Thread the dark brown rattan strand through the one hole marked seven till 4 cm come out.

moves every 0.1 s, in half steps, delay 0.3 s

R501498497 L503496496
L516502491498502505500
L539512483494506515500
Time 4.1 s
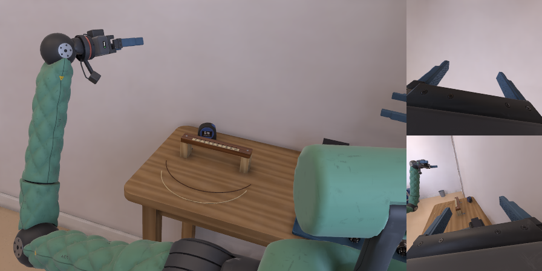C530 R644624524419507558557488582110e737675390 L452596538573507568434537566110e406701439

R503496496 L561524478492510523500
L576534472491514528500
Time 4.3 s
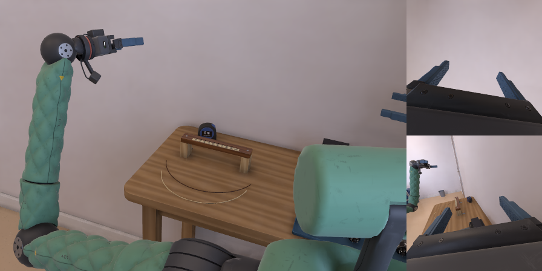C530 R644624524419507558557488582110e737675390 L453596537573509568434536566110e406700439

L581542469488514532500
L584548467489514534500
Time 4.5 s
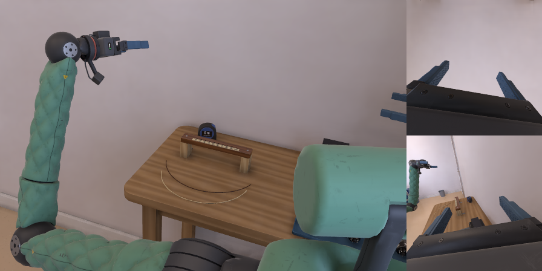C530 R644624524419507558557488582110e737675390 L459599535574517565434533567110e404697438

L584554467488514532500e479458496
L580560467488514532500
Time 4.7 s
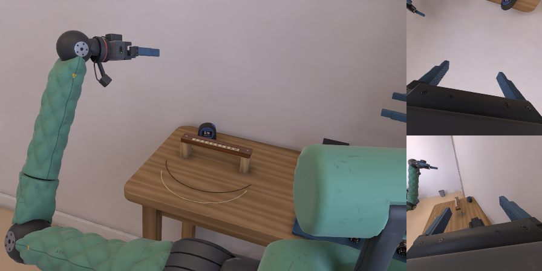C530 R644624524419507558557488582110e737675390 L470605532574531559433527570110e401693436

L578562468488516532500
L578566468488516532490
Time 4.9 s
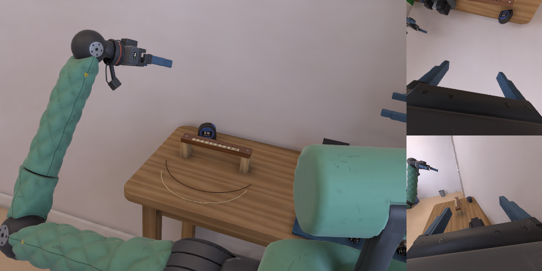C530 R644623524419507558557488582110e737675390 L477610529574540555434523571110e399689435

L577570466488514532500
L575572465488514532479e492440511
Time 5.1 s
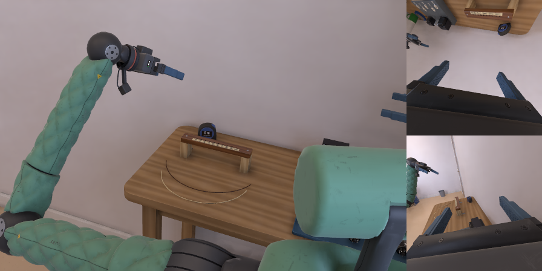C530 R644624524419507558557488582110e737675390 L486617526571551549436519574110e396684435

L569572468488516532500e505456525
L567574472488516532486e525480545
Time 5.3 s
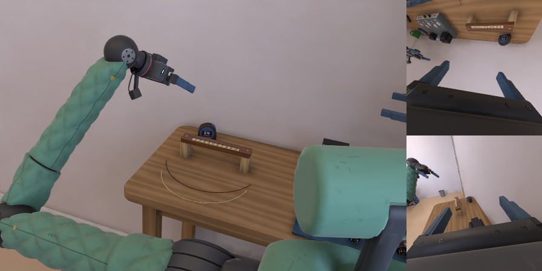C530 R644624524419507558557488582110e737675390 L494625523567561543437515577100e394677434

L564576471488514532500e543510561
L562576472490514531486
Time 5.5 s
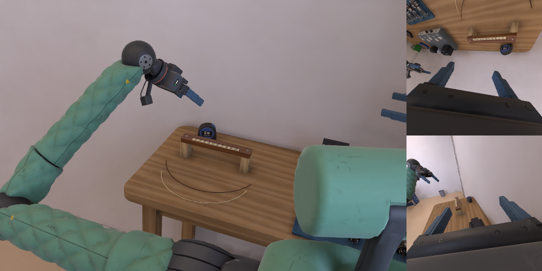C530 R644623524419507558557488582110e737675390 L502634520561571536440511580088e394671436

L556574473490514531500
L554574474489514534488
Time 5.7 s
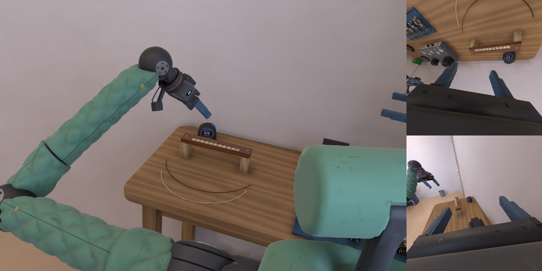C530 R644624524419507558557488582110e737675390 L509643517553579529443508582074e397671441

R500496496 L548570475488514532500
L545572477488516532491e547496552
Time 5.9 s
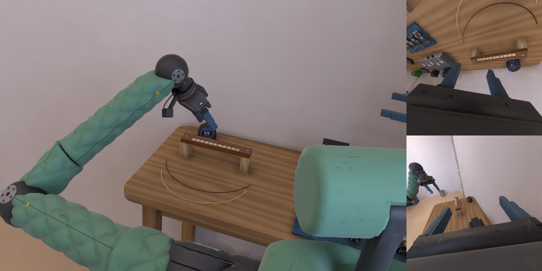C530 R644624524419507558557488582110e737675390 L515651515545586523447505585060e402674447

L537570480488514532500e530470541
L530564481490514531497e531468540
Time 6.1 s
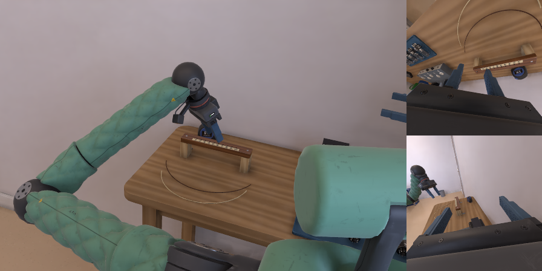C530 R644624524419507558557488582110e737675390 L521659513535592517451503587048e408677454

L525562484490514531500e537478541
L518554488491512528500e538484539
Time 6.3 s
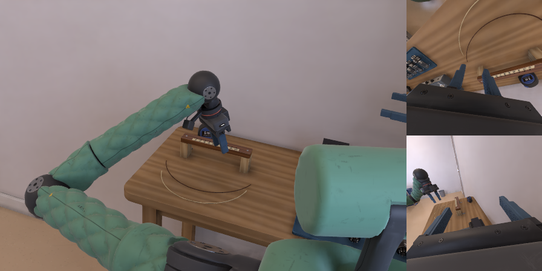C530 R644624524419507558557488582110e737675390 L525668511524596511456501590039e411673458

R501498497 L514548488492510523500e531488531
L509540491493508516500e521488521
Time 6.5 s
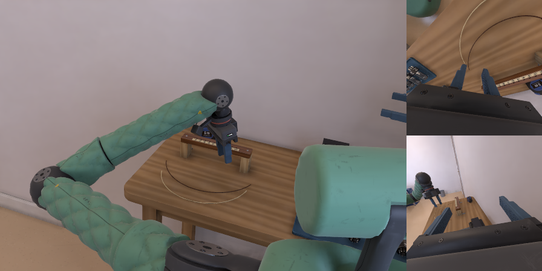C530 R644623524419507558557488582110e737675390 L528675509513599506461500592036e414670462

L506534494496504509500e511490512
L504530495e508492507
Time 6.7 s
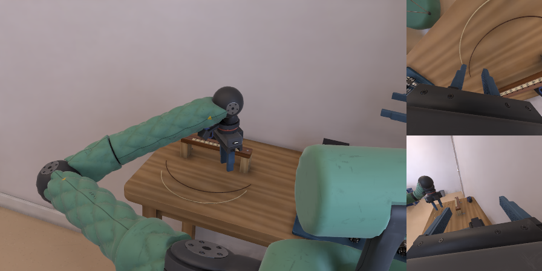C530 R644624524419507558557488582110e737675390 L529681508504600502465500594036e416668465

L503520496e501494502
Le501494502
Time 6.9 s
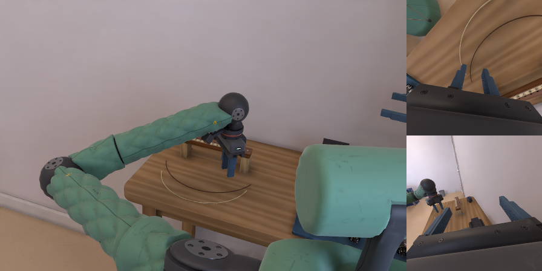C530 R644623524419507558557488582110e737675390 L530685508500600500466500594036e417666465

L501500497
hold
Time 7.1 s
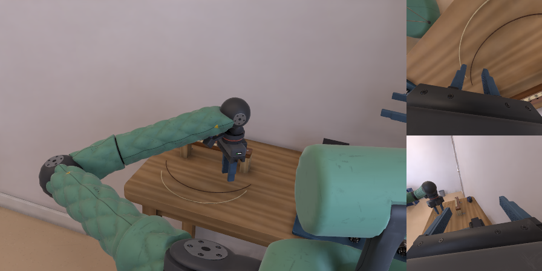C530 R644624524419507558557488582110e738675390 L530688508500600500466500594036e416665465

hold
L502496499
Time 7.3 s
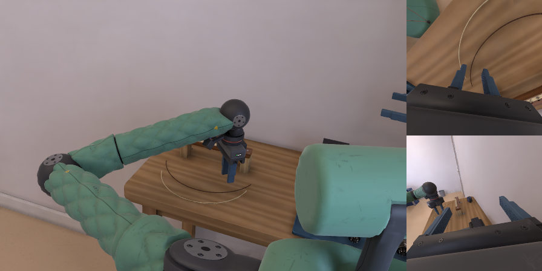C530 R644623524419507558557488582110e738675390 L530688508500600500466500594036e416665465

hold
hold
L503494496
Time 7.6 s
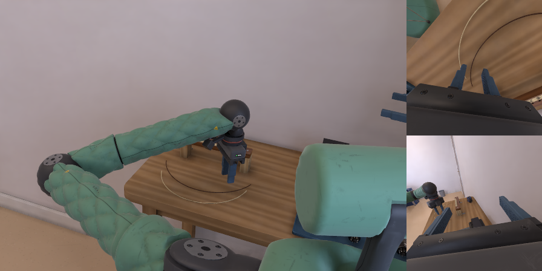C530 R644624524419507558557488582110e737675390 L530688508500600500466500594036e416665465

L503492496
hold
L501496497
hold
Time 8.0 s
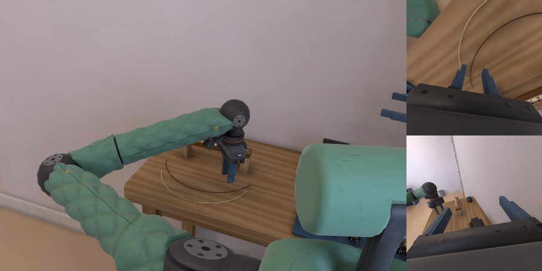C530 R644624524419507558557488582110e737675390 L530688508500600500466500594036e416665465

L503500496500500500490
L510518497
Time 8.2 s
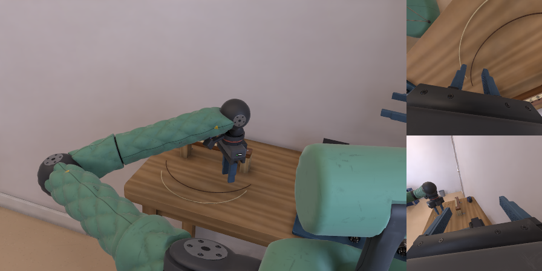C530 R644624524419507558557488582110e737675390 L530688508500600500466500594036e416665465

L516536500500500500484e515516510
L516542500e515516510
L513538499
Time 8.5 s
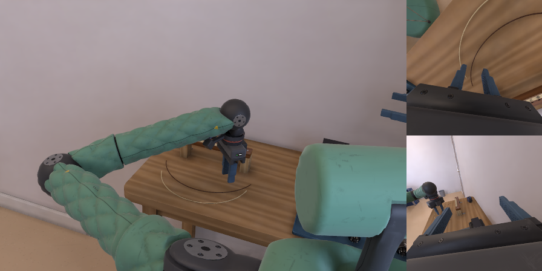C530 R644623524419507558557488582110e737675390 L531688507500600500466500594034e416665465

L511534499
L506526499
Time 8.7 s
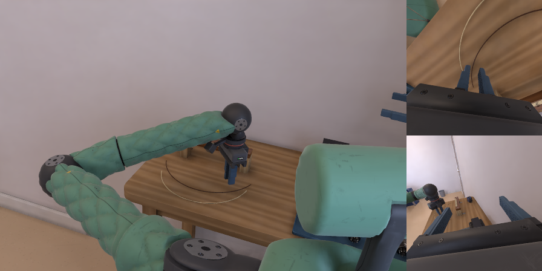C530 R644624524419507558557488582110e737675390 L533694508500600500466500594020e417666466

L503518498
L503512496
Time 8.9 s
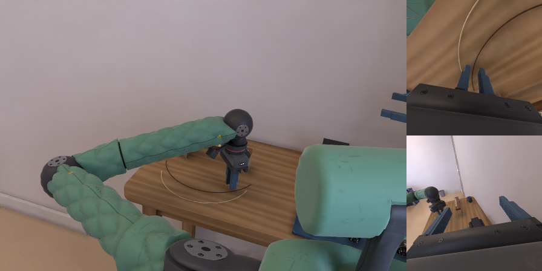C530 R644624524419507558557488582110e737675390 L534698508500600500466500594020e418668466

hold
L501502497500498500480
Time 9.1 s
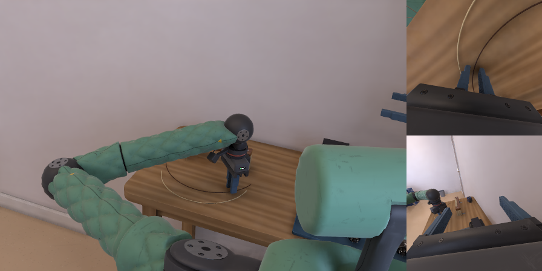C530 R644623524419507558557488582110e737675390 L534701508500600500466500594020e418669466

hold
hold
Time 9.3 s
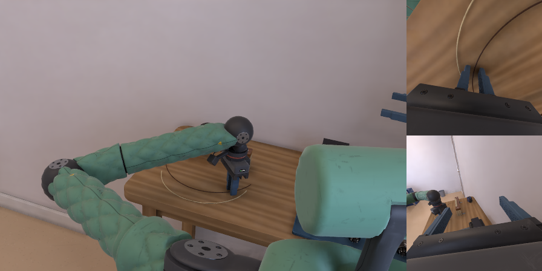C530 R644623524419507558557488582110e738675390 L534701508500600500466500594020e418669466

hold
hold
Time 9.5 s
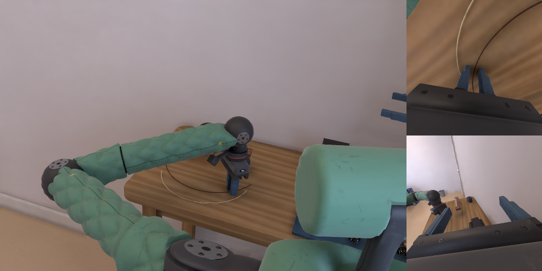C530 R644623524419507558557488582110e737675390 L534701508500600500465500594012e418669466

hold
L501470497
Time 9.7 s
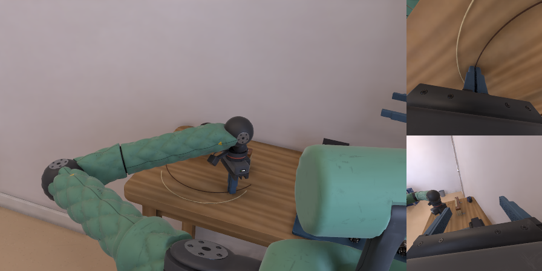C530 R644624524419507558557488582110e737675390 L534701508500600500465500594000e418669466

L502434499
L501404502
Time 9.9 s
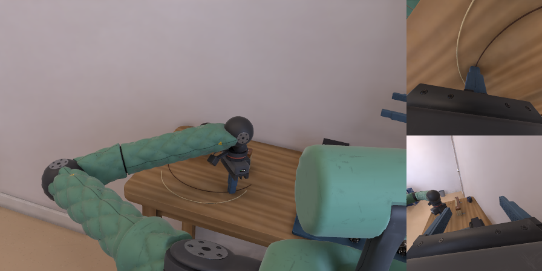C530 R644624524419507558557488582110e737675390 L534701508500600500465500594000e418669466

L501392502
L501388502
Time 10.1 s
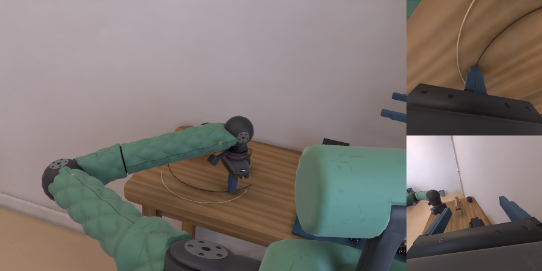C530 R644624524419507558557488582110e737675390 L534695508500600500465500594000e419668467

L501388506498498501500e530464529
L500388512495494498500
